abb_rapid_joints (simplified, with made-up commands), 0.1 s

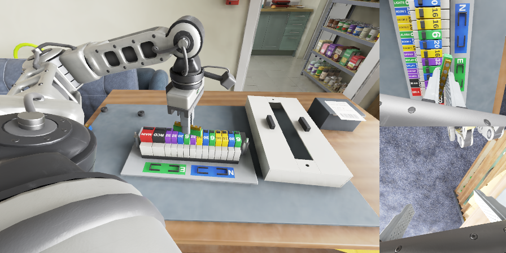R joints 9 122 17 112 -50 100 -153, 299 -357 300, 0 0 -100, 0 100 0, 110. L joints 66 81 -51 130 -83 104 -12, 311 317 132, 0 0 -100, -87 -49 0, 12. Torso joints 379. Base. Head 49 40. Camera 96 64 412, 51 57 -64, 75 -66 0
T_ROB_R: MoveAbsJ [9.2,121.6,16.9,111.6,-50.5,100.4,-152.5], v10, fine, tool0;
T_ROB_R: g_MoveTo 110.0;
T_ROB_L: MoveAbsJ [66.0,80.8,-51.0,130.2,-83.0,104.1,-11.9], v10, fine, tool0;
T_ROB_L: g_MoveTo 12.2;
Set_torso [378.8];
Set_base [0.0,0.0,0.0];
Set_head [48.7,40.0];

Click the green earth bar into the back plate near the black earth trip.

T_ROB_R: MoveAbsJ [9.3,121.5,16.8,111.6,-50.5,100.4,-152.5], v300, fine, tool0;
T_ROB_L: MoveAbsJ [66.0,80.7,-51.0,130.2,-83.0,104.2,-11.8], v300, fine, tool0;
T_ROB_L: g_MoveTo 0.1;
Set_base [0.0,0.0,5.3];
Set_head [48.6,40.0];
